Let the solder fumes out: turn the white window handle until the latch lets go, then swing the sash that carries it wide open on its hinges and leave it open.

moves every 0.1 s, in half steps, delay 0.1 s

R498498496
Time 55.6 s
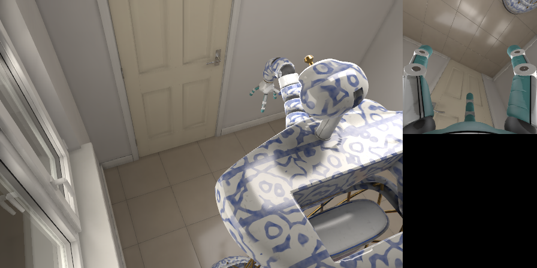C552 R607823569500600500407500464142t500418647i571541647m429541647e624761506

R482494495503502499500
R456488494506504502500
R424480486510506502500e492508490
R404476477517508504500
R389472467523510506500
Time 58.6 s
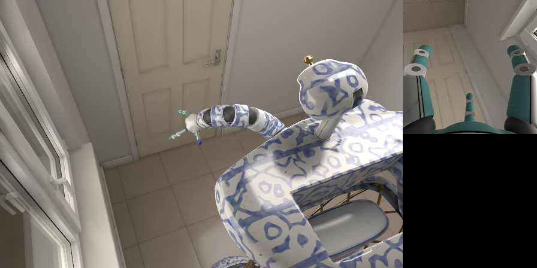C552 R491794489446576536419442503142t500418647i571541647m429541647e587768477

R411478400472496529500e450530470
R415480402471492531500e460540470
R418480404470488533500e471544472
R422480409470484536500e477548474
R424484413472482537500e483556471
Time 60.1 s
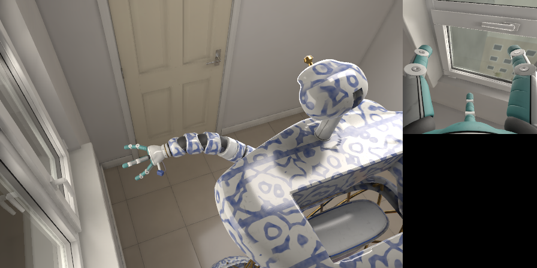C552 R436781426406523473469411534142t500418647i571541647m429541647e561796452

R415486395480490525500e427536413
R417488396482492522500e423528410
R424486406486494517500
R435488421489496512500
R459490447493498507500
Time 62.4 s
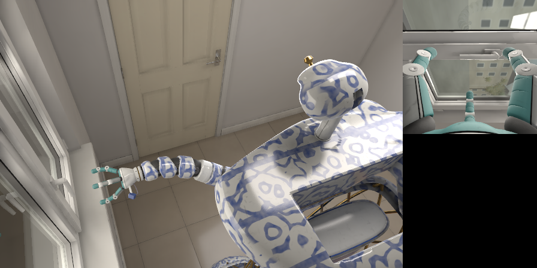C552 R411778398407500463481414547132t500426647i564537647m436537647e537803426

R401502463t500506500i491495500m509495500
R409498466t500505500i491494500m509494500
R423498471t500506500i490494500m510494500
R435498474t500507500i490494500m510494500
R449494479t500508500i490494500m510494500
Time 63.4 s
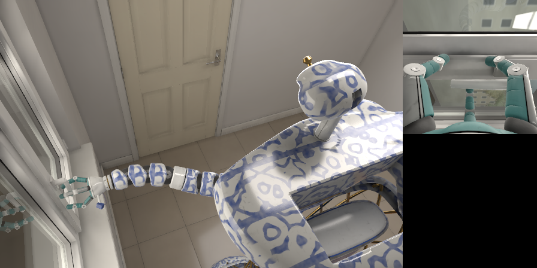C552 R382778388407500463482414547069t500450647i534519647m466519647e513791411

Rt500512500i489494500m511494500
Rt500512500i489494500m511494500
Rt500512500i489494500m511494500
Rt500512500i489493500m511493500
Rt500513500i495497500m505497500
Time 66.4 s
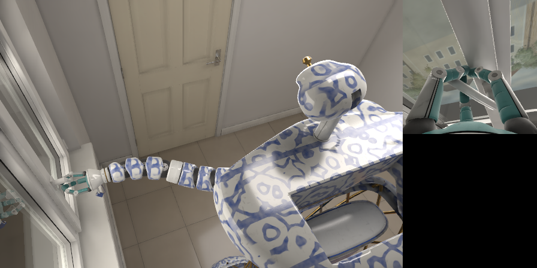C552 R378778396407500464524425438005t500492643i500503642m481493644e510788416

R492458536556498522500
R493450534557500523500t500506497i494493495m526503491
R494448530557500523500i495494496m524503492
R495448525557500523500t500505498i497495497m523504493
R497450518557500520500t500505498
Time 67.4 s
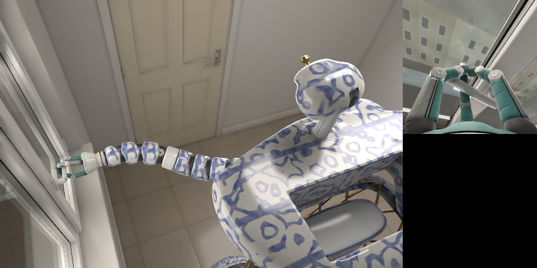C552 R374767409407500464536487407004t500490644i501503642m483494645e505779425

R503460495535500512500t500505498i496496497m521504494
Rm521504493
hold
hold
hold
R519490494498494499500t500504498i498497498m516500494
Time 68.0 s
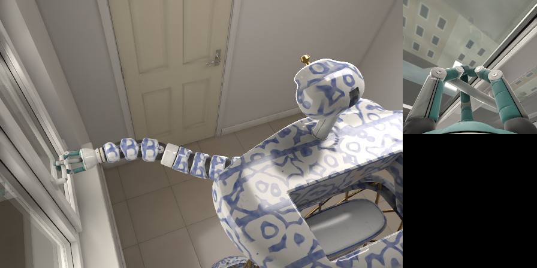C552 R373762410407500464536506407003t500490644i501503642m484494645e505776426

R532488500487490494500t500501500i504500501m511503497
R542486510475488487500t500497502i509503504m504507501
R547488516469488486500t500497502i511504504m500508502
R548488519464492482500t500497502m499508503
R547490523459496481500m499507502
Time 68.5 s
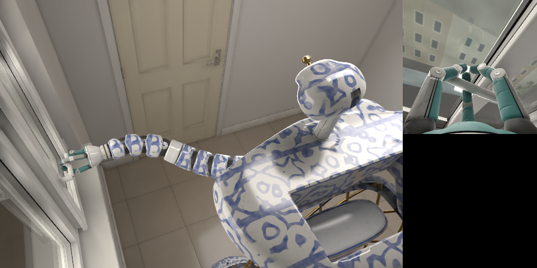C552 R379761412409500459541490409008t500486646i508505645m486499645e507778430

R547492530458498480500i502501501m502507501
R548494536458500480500t500502500m502504500
R551494538459500479500
R553492539462498481500t500502499
R565494550472498488500
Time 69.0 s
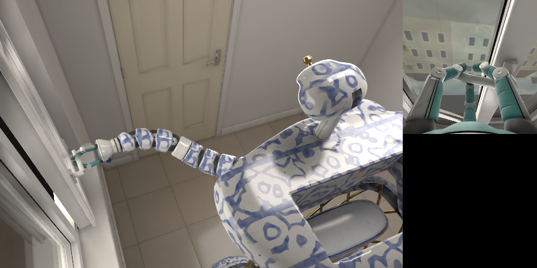C552 R389759419410500457538454420014t500485648i512507647m486508648e514782436

R582496571m502498499e566520570
R593496591m503497498
R595496602500498500500m504496497
R586496608t500503499m505495497
R568496598m508493496
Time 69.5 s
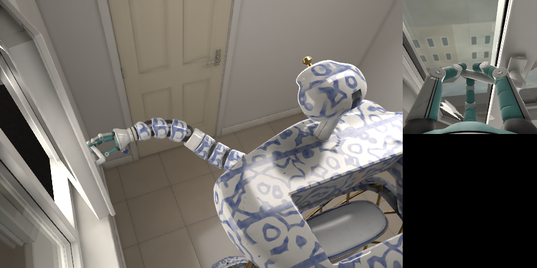C552 R405759435410501457536445424018t500484647i513507647m483511649e526786449

R551496584t500504498m508493496
R538496568m509492495
R525496552m509492495
R515496537m510491495
R507496522m511491495
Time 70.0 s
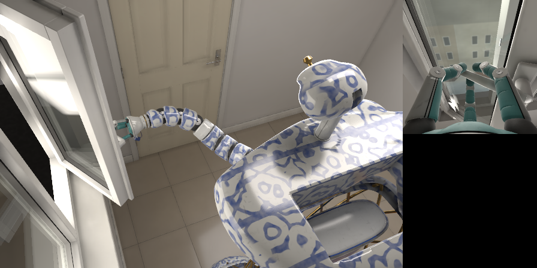C552 R415759451410500456537445425016t500485647i513507647m484510648e535787461

Rt500504499m511490494
Rm512490494
R498496499m512489493
Rm513489493
Rt500498499i505503500m508492493
Rt500484499i515509500m496498495
R499496502t500480498i515509500m493500494
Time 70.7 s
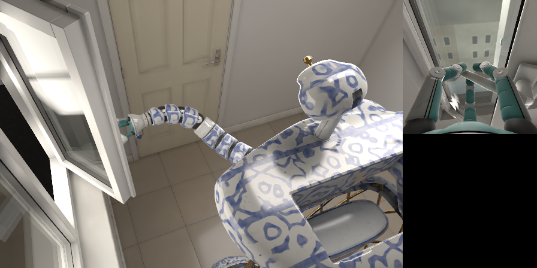C552 R416759453410501456537445425017t500485647i513507647m484510648e536787463

Rt500481498m491502496
Rt500492500m491504498
Rt500500501m493506503
Ri501501500m495505504
R501498496m497504504
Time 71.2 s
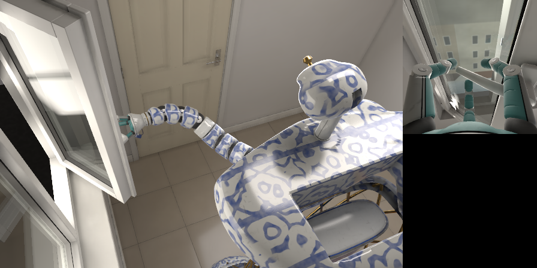C552 R416759453410500456537445425049t500465646i528516647m473513644e536787463

Rm499502502
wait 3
R504498498
R517498504
R535498510
R563498517502504497500
R587500519505508493500
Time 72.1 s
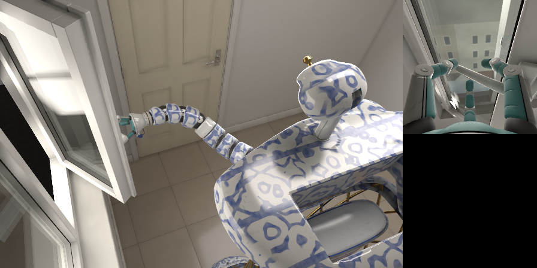C552 R417759454410500456537445425050t500466646i529516647m471516647e538787464

R599504505506516487500
R600502486508520481500
R591508463510524478500e607476514
R580510448512526476500
R568514433513528475500
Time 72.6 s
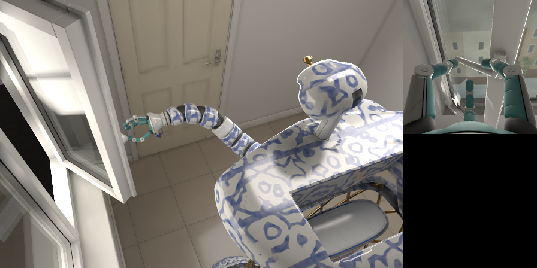C552 R437759455406511468521446418050t500466646i529517647m471516647e558788468

R559512422513530475500
R552516414514532473500
R542520408513532470500
R531518407513534470500
R516516407513536470500
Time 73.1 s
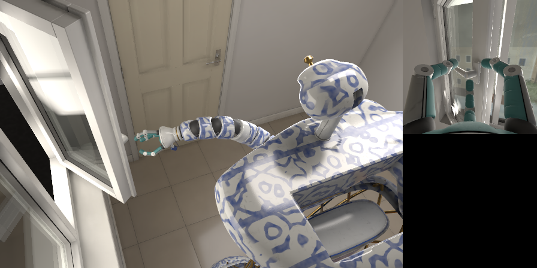C552 R450763442405529489495452412050t500466646i529517647m471516647e570776465

R503516407515536471500
R493516412514532473500e407472396
R484514421512528476500e407472396
R480514427509526477500
R474514433509524480500
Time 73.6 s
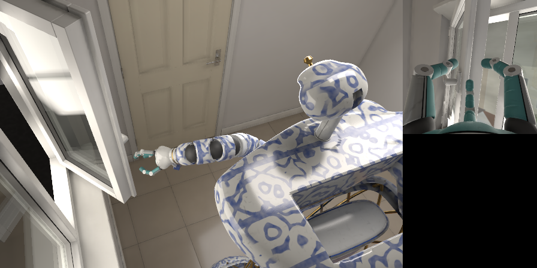C552 R452768422414549517463466413050t500467646i529517647m471516647e554769446

R468514437508522481500e425482394
R465512439509520484500e426494385
R463510440509520484500e429500378
R458510441507520486500e433502373
R454512444507518486500e435504369
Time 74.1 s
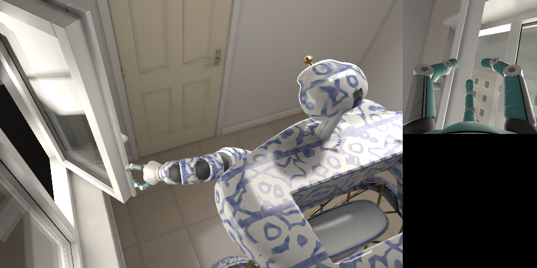C552 R445772409425558533447477418050t500467646i529517647m471516647e539766423

R452514443507518486500e439502363
R448514445507518486500
R444514451507518486500
R439510455506516487500e446488360
R439510458506514487500e446490353
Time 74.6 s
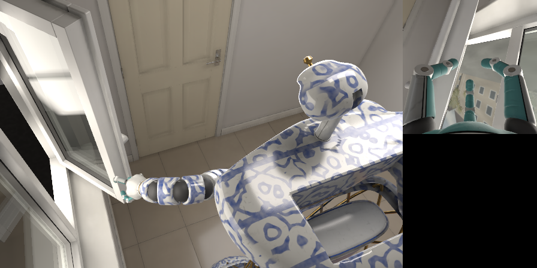C552 R435775398437563545434488426050t500467646i529517647m471516647e526765396

R439512462507512490500e449488360
R439510472506512492500e452476379
R441508483506510492500e454468398
R440508485505508493500e453464409
R441506491505508493500e456458423
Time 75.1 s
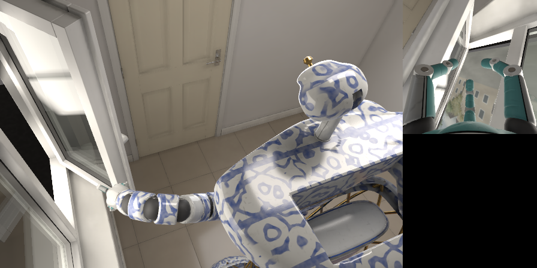C552 R421777392447566553426496432050t500467646i529517647m471516647e515761368

R441504501505506496500e457458443
R445500513504504498500e457450460
R446502521504502498500e458450476
R448502525502502497500
R454502541501502498500
